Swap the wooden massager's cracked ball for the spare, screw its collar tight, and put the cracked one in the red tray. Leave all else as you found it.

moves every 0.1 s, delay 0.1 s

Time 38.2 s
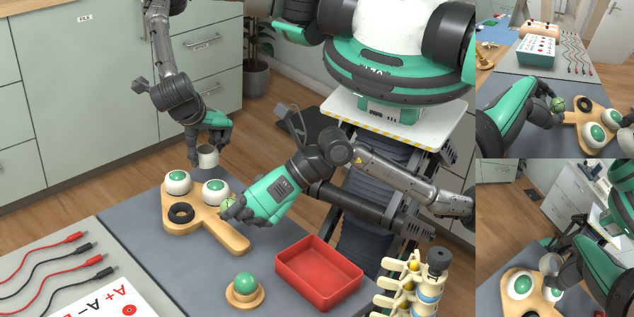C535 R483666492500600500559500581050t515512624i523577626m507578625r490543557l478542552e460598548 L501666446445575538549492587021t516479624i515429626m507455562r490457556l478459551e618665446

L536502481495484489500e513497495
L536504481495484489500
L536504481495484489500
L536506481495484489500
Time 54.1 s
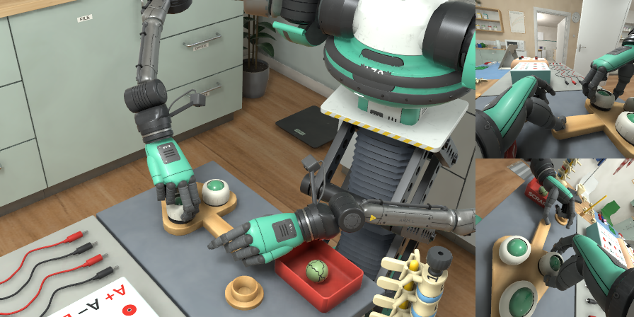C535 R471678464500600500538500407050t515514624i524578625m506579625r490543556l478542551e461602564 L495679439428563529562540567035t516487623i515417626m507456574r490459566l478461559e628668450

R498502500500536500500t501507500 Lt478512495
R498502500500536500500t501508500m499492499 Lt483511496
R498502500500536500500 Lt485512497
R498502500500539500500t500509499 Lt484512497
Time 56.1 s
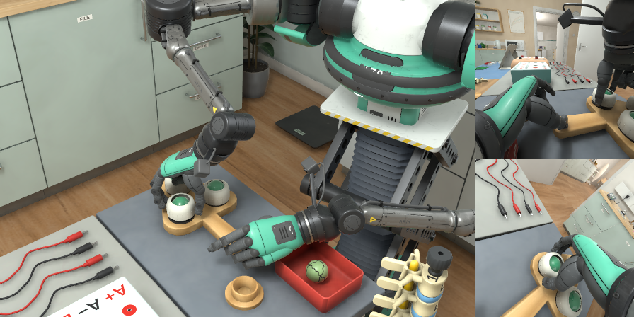C535 R471678464500600500401500517065t516506625i524585625m506585625r490542558l478541553e462604534 L495680438428564528562540567035t522487622i515417626m507456574r490459566l478461559e629667449

R499501500500443500500r500500504l501499505e492491549
R500500499500442500500r500500503
R500500499500442500500r500500502l500501503 Lt489514499
R500500500500443500500r500500502l500500502e502499552
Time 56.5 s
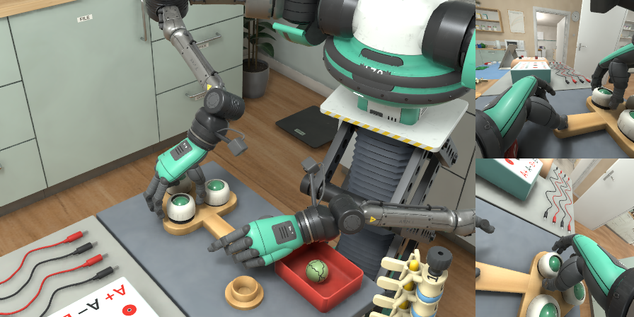C535 R471678464500600501419501441067t515506625i524588625m506588625r490541563l478540558e460602554 L495680438428564528562540567035t522486621i515417626m507456574r490459566l478461559e629667449

R499500500499447500500r500500502 Lt492513499
R500500500499450500500 Lt488513499
R499500500500455499500r500499501
R499500499500460499500r500499501l501500501e502495507 L501508500
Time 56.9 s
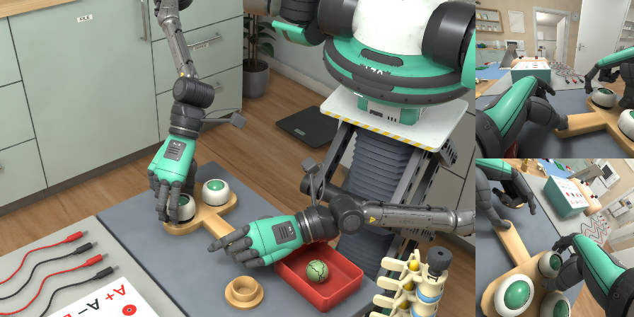C535 R471678465500600501477501403067t515506625i524588625m506588625r490541565l478539559e461602566 L495680438428564528562540567035t522487621i515417626m507456574r490459566l478461559e629667449

R499499498499464499500 Le501500501
R499500499499465500500r500500501
R499502500500465500500
R499499498500464500500e498512490 Lt489513500
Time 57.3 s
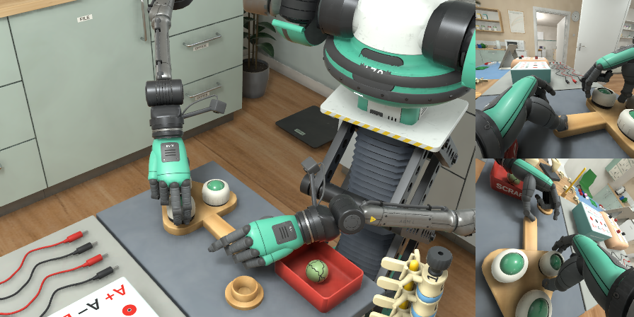C535 R471678464499600501527501404067t515506625i524588625m506588625r490540566l479539560e461602565 L495680438428564528562540567035t521487621i515417626m507456574r490459566l478461559e629667449

R500500499500461499500 Lt490512500
R501501500500454499500 Lt492513500
R501500500500447499500 Lt489513500
R501500500500443499500
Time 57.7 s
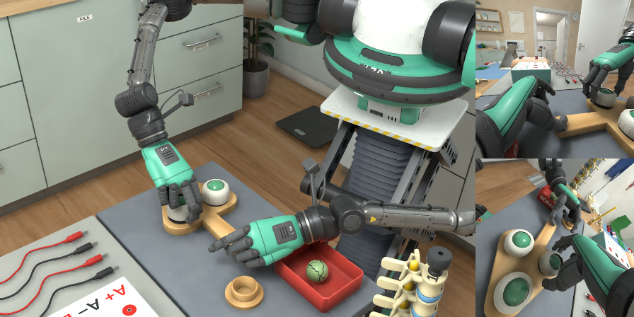C535 R471678464500600500578501438067t515506625i524588625m506588625r490541566l479539560e460607555 L495680438428564528562541567036t521487621i515417626m507456574r490459566l478461559e629667449

R500500500500442500500 Lt488513500
R500501500500442500500
R500501500501442500500t500503500i500495500m500496500e509502447
R499501500501442501500t500509500i500494500m500490500 Lt487513500
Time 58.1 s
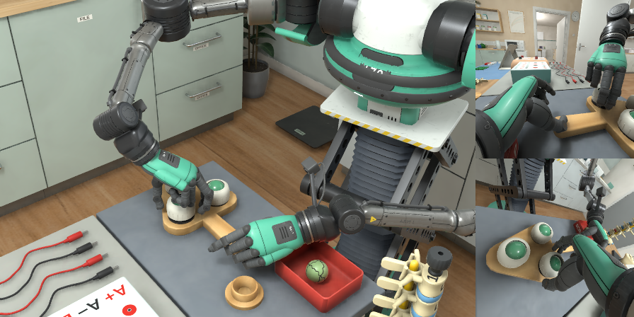C535 R471678464501600499599499514066t515506625i524586625m506587625r490541566l479539560e462610535 L495680438428564528562541567036t520487621i515417626m507456574r490459566l478461559e629667449

R499500500501445501500t500510500i500494500m500495500
R499500500501454501500t500504500i500494500m500495500e511496468
R499500500501466501500t500502499i499498500m500498499 Lt486512499
R498500500500482501500t500513499i499495500m500493499r500500498l500500498
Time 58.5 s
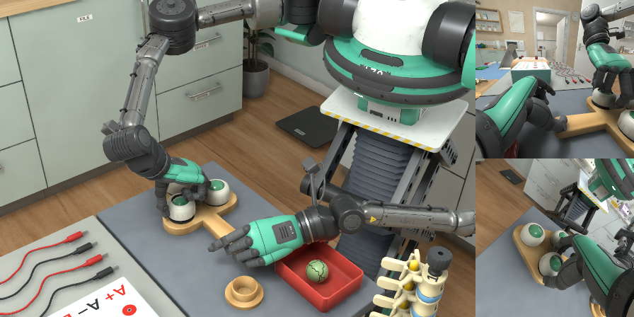C535 R471678464501600500571499571053t516511624i524579625m506579625r490541566l479539560e466609522 L495680438428564528562540567036t520487621i515417626m507456574r490459566l478461559e629667449

Rt500524496i499491499m500490497r500500497 Lt486512499
Rt500521497m500492498r500500497l501500497 Lt485512499
Rt500521497i500490499m500489498r500500497
Rt500517497i500492499m500491498r500500497l501501497 Lt484512499
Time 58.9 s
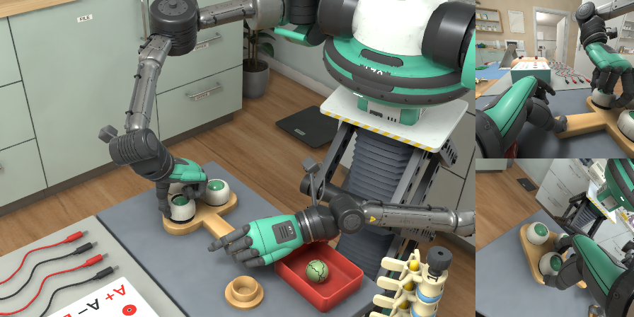C535 R471678464501600500567500574049t516514624i524578625m506578625r490540562l479539557e466609522 L495680438428564528562540567036t519487621i515417626m507456574r490459566l478461559e629667449

R500500500501503501500t500514498i500494499m500493499r500500497
R500500500500514501500t500512499i499495500m500494500r500500497l500500498 Lt484512499
R499501499500528500500t500510499i499497500m500495499r500501497l500500498 Lt484512499
R499501499500543500500t500509499l500500498e491501527 Lt483512499
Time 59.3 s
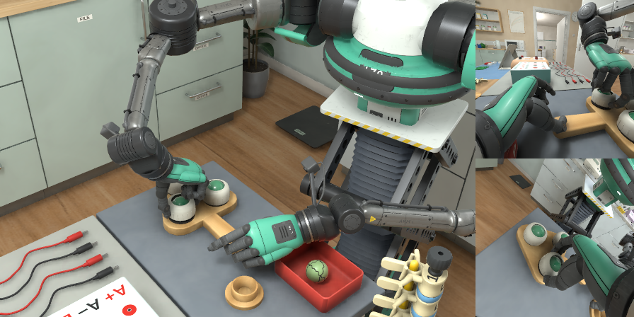C535 R471678465500600500580500560050t515513624i524577625m506578625r490541559l479540554e465610525 L495679438428564528562540567036t519487621i515417626m507456574r490459566l478461559e629667449

R499501499500553500500t501508499m500496499r500501498l500501498 Lt483511499
R499501499499557500500i500497500r500501499 Lt482511499
R499501499499558500500e490498553
R498501499499558500500m500495499
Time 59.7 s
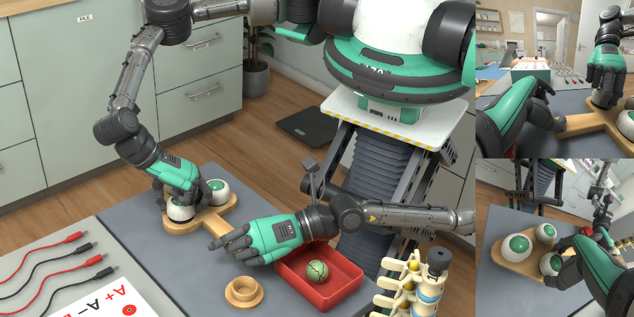C535 R471678464500600500599500488050t515513624i524578626m506578625r490542557l478541552e461610542 L495679439428563528562540567035t518487621i515417626m507456574r490459566l478461559e629667449

R498501499500558500500 Lt482511499
R498501499500558500500e500492549 Lt482511498
R498501499499556501500 Lt481511498
R498501499499549501500
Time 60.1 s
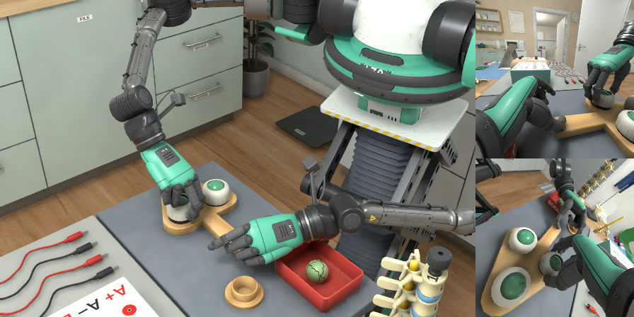C535 R471678464500600501560501420050t516514624i524578626m507579625r490542557l478541552e460607560 L495679439428563528562540567035t517486621i515417626m507456574r490459566l478461559e629667449

R498501499499542501500
R497501499500539501500t501508499i499495499 Lt481512498
R498501500500538501500r500501499
R498501500500538500500m499494499 Lt480511498
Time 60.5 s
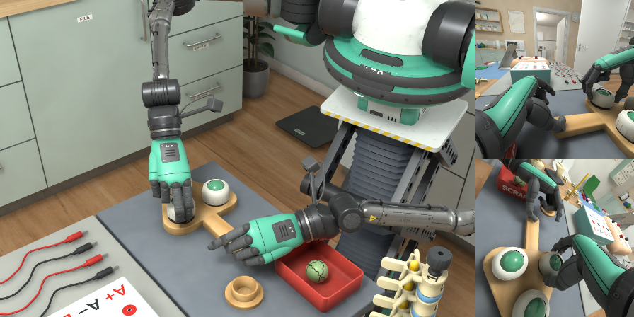C535 R471678464500600500508500400050t517514624i524579625m507579625r490542557l478541552e462605568 L495679439428563528562540567035t517487621i515417626m507456574r490459566l478461559e629667449

R498501499500538500500l500501499
R498501499500542500500t500509499m500493499
R498500499500546501500i499494499 Lt480511498
R498500499500551501500e495503470
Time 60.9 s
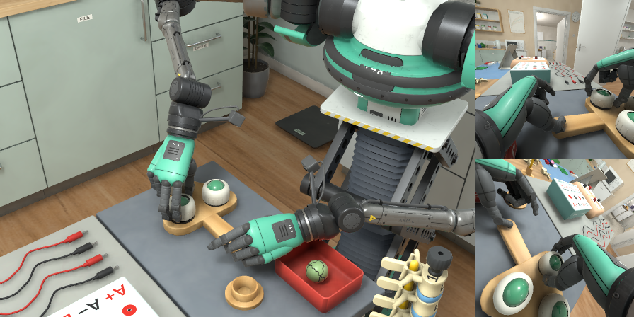C535 R471678464500600500452500412050t518514624i524578625m507578625r490543556l478542551e461607565 L495679439428563528562540567035t517487621i515417626m507456574r490459566l478461559e629667449

R498500499500555500500
R498500499500558500500 Lt479511498
R498500500500558500500e501506447
R499500500500558500500t498511499i499497500m499496499
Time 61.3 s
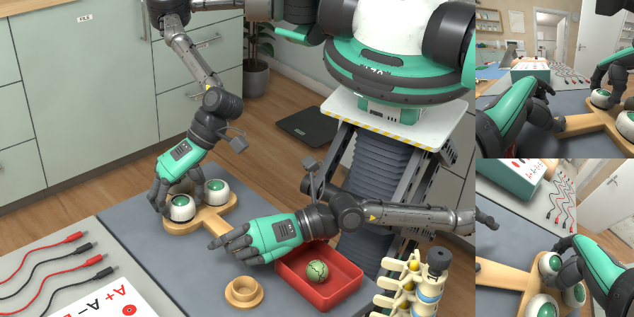C535 R471679464500600499404500472050t518512624i524577625m507577625r490543556l478542551e460610547 L495679439428563528562540567035t516487621i515417626m507456574r490459566l478461559e629667449

R499500500501558500500t499510499 Lt479511497
R499500500501551500500t500505500i500499500m500498500e509511460
R499500500501540500500t501500500i501500500m501500500e508504470
R499500500501524500500t501499500i500501500m501501500e505497482
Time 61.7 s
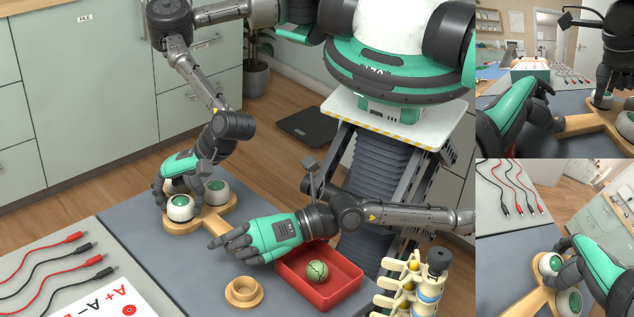C535 R471678465500600500409500541051t517511624i524577625m506577625r490543556l478542551e463613531 L495679439428563529562540567035t516487621i515417626m507456574r490459566l478461559e629667449

Rt501499500i500502500m500502500
R499500499500493500500t501498500i500503500m500502500e498492503
R499501499500479500500t501497500i500504500m500504500
R499501499500464500500t499494500i500508500m500509500r500499502l501498502
